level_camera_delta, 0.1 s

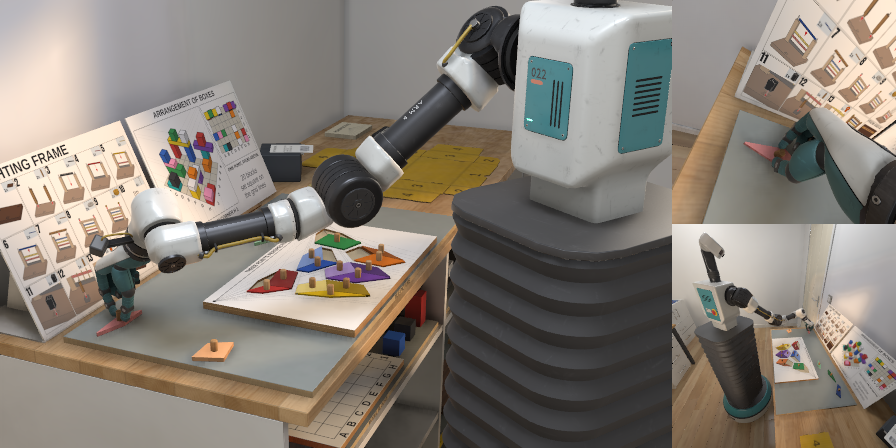R -373 670 1390, 0 100 0, -77 0 64, 6, tips 15 31 124, 16 61 125, 7 44 74, -10 40 66, -21 39 60. Base. Camera 1567, 0 34 94, 100 0 0

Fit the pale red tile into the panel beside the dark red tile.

R500500501500500500495t500504500i500497500m500500499r500500500l500500500 B500500500
